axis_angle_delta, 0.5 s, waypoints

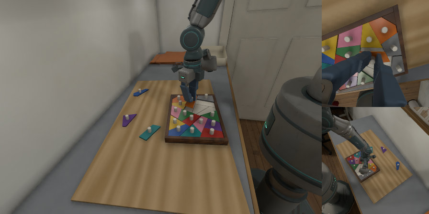R 460 107 70, -1 -3 -100, -13 -99 3, 12. Base. Camera 222 606 428, 52 -62 -59, -80 -59 -8

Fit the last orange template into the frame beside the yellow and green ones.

position: 0.1 0.0 -1.3; rotation: 0.00 -0.01 -1.00 0.2; gripper: 0.8
base: 0.0 0.0 0.0
